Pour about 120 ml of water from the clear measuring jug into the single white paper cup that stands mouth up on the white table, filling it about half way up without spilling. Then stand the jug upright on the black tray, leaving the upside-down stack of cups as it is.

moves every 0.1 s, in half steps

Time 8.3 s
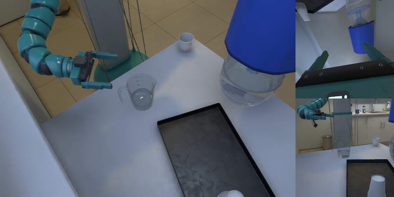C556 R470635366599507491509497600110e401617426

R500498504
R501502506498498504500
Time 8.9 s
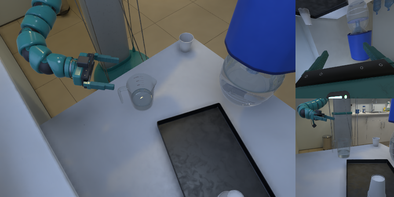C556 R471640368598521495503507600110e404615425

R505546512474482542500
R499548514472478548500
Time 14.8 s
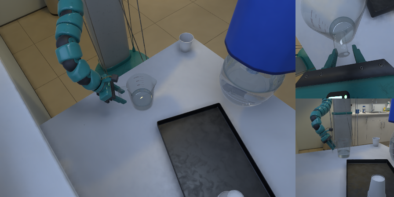C556 R467701385556582512520500402046e424625428

hold
R500498502500500500460
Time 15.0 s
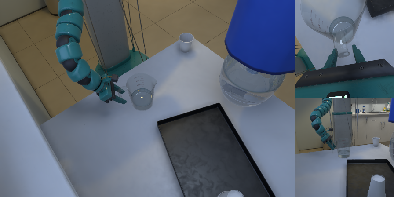C556 R467701385556582511520500402046e425625428

R500498502500500500460
R500498502500500500460
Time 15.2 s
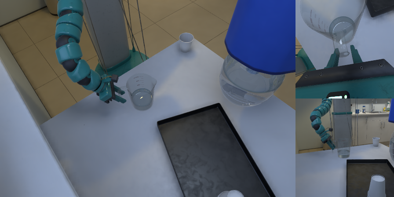C556 R467701385556582512520500402035e424625427

R500498502500500500465
hold
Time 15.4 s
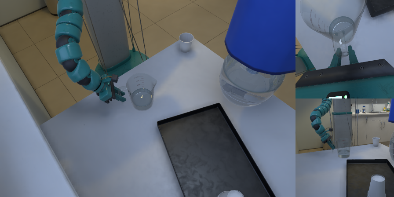C556 R467701385556582512520500402022e424625427

hold
hold
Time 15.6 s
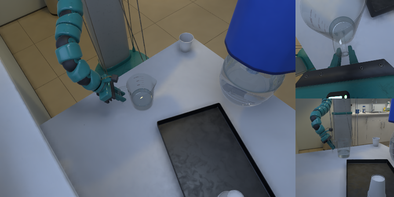C556 R467701385556582512520500402022e424625427

hold
hold
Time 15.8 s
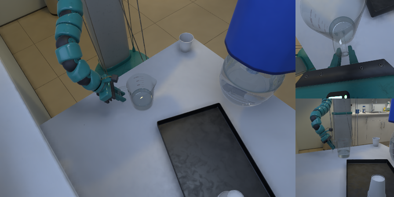C556 R467701385556582512520500402022e424625427

hold
R500492504e496492498
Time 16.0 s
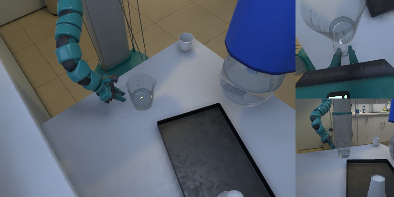C556 R467701385556582512520500402022e424625427

R500480504e496480500
R504462502e496464498
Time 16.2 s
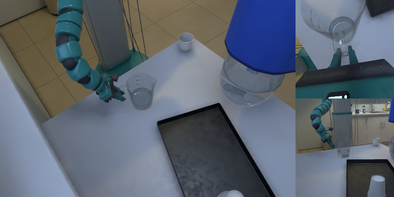C556 R467700385555583511520501402022e425623428

R502450502e494456497
R502446502e492452495
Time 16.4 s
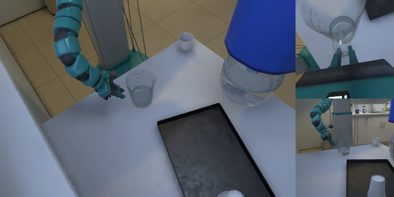C556 R467694385555583512520501402022e425619428

R502458502e487458493
R502476502e485474491
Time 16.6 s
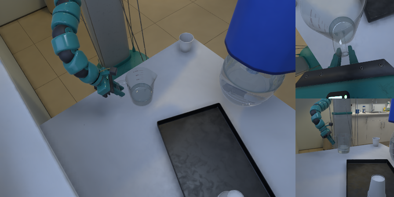C556 R467691385555583511519500402022e425615428

Re488492495
R500494504500500496500
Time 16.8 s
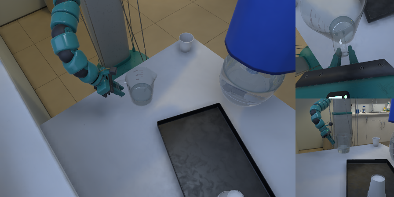C556 R467690385555583511520500402022e425614428

hold
R500494502500500496500
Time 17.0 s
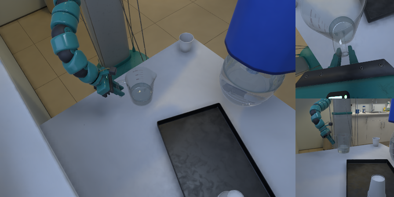C556 R467690385556582511519500402022e425614428

R502494502
R503492508500500496500
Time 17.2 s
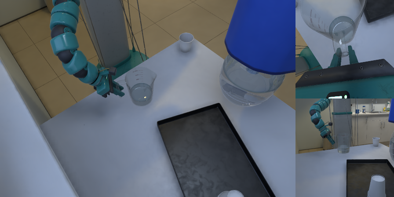C556 R467690385556582511519500402022e424614427

R510492519501500494500
R518492530
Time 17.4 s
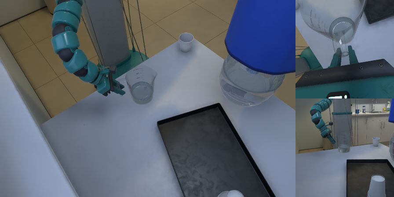C556 R468690387557581511519500402022e426615430

R524494542501498494500
R533492557500494496500
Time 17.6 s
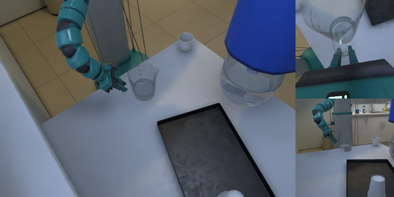C556 R471690392558580512520500402022e431616434

R540494570500492498500
R545492580500488502500
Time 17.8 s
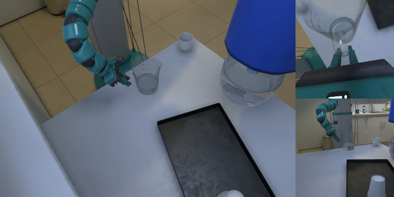C556 R475689399558581513523499403022e438618441

R549492582500484504500
R555492585500482502500e565492560
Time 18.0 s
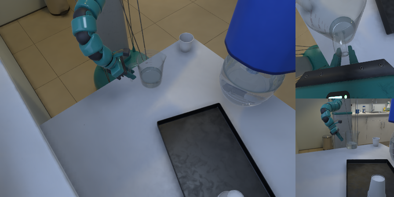C556 R480688408555582516529500404022e446618448

R557492581500480502500e562486553
R563490582500476504500
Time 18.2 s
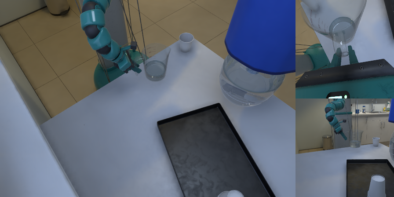C556 R486688416552583520536500407022e453617455

R562486576497472506500
R561480563493470507500
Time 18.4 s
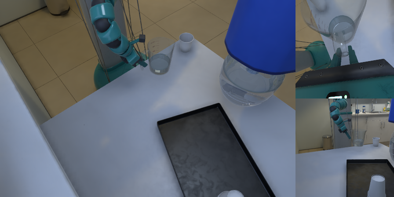C556 R492686424547585523545500411022e459615460

R562478555493470511500
R557474543491472513500
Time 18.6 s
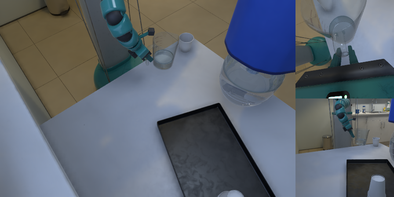C556 R498685429539589525555500416022e465613465

R550472530487474515500
R544472524485478517500
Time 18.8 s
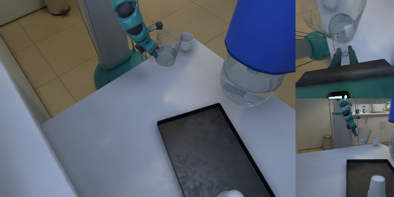C556 R503682431530593523563499422022e471611468

R540476524484480519500
R534480521484482519500e542476528
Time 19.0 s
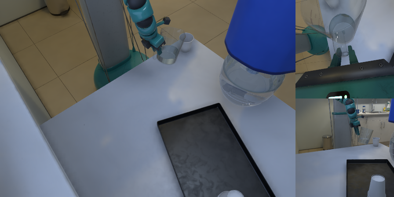C556 R507680434520596519568500427022e476608472

R531480519484484519500
R527480516482486519500
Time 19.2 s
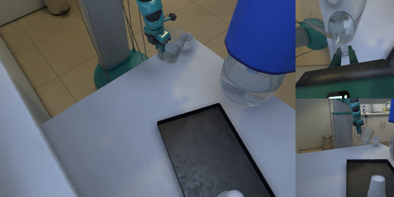C556 R510678435512598513572500431022e480606476

R525482516480486520500
R521484516478488518500
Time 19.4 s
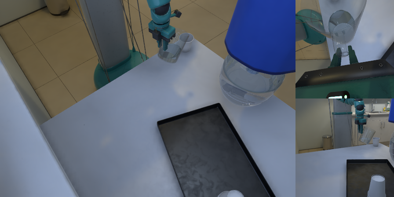C556 R513677436503600504576501435022e484605480

R519484514479490516500
R517484510481492512500
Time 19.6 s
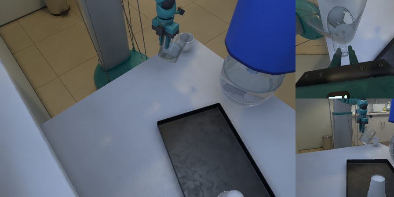C556 R514676437498600498577500437022e486605485

R515484507485494509500
R512488505490496505500
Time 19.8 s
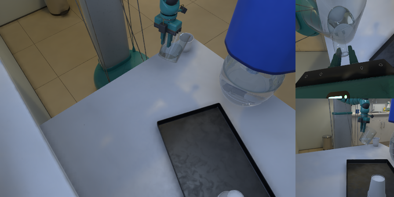C556 R516674438493599490579499439022e488604488

R508492505494496503500
R504494504498498502500
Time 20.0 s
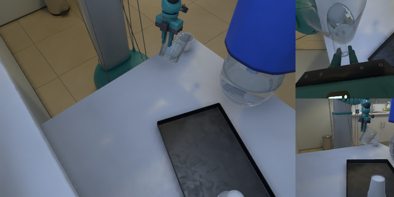C556 R516674438492599488580499440022e488604489

R500494502
hold
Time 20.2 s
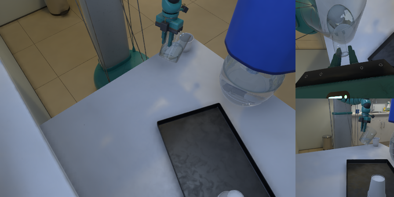C556 R516674438492599488580499440022e489604490

hold
hold
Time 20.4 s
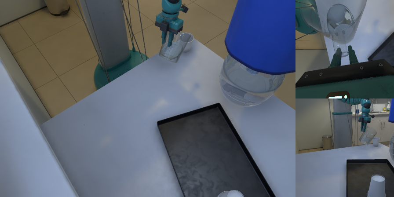C556 R516674438492599488580499440022e489604489

hold
R503496506498500502500
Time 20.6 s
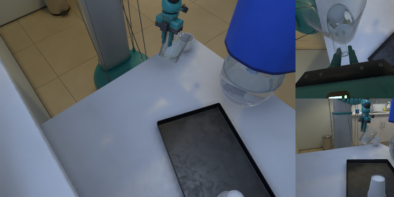C556 R516674438491599488580499440022e489604489

R505496508496500504500
R511496515493500507500
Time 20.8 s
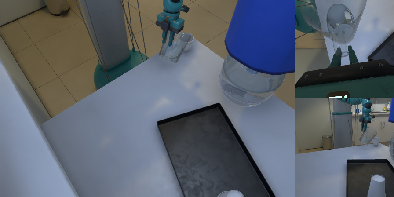C556 R517674439489598485580500440022e489604490

R514496521489500509500
R516492523485500509500
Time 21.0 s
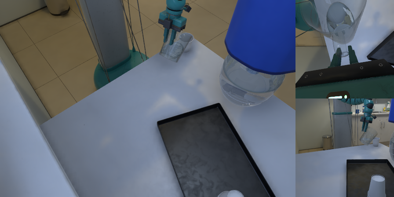C556 R518674440486597482580500440022e490605492

R516490525485500509500
R516482521487500511500
